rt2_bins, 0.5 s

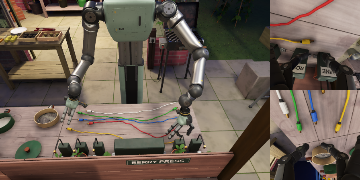R 411 -417 94, -7 -33 -94, 98 -19 -1, 30, tips 0 -25 145, 23 103 129, 0 23 147, -23 103 129. L 608 320 74, 34 6 -94, -16 99 0, 36, tips 0 28 145, 23 -102 129, 0 -26 147, -23 -102 129. Base. Camera 1210 1 1037, -73 2 -69, 3 100 -1

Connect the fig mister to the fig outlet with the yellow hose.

0 180 130 114 127 126 130 194 128 128 128 128 128 128 128 128 128 128 128 128 128 128 128 128 128 128 182 128 128 128 128 128 128 128 128 128 128 128 128 128 128 128
